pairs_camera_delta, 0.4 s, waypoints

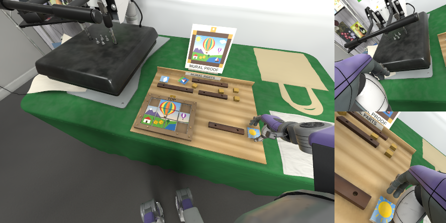R 393 87 525, 0 55 84, 24 -81 53, 63, tips 15 8 124, 24 85 126, 6 85 125, -10 40 66. L -303 -39 159, 0 55 84, 28 81 -53, 96, tips 15 12 123, 21 -106 124, 4 -106 125, -13 -107 122. Base. Head -16 57. Camera 519, 0 -55 -84

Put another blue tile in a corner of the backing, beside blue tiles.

R: position x=+0 y=+9 z=+15 grip=+1 thumb thumb_x=+0 thumb_y=+0 thumb_z=+0 index index_x=+0 index_y=+1 index_z=+0 middle middle_x=+0 middle_y=+0 middle_z=+0 ring ring_x=+0 ring_y=+0 ring_z=+0 | L: position x=+0 y=+0 z=+0 rotation rx=+0.0 ry=+0.0 rz=-0.1 | base forward=+1 left=+0 turn_left=+0.0 | head pan=+0.2 tilt=-0.4
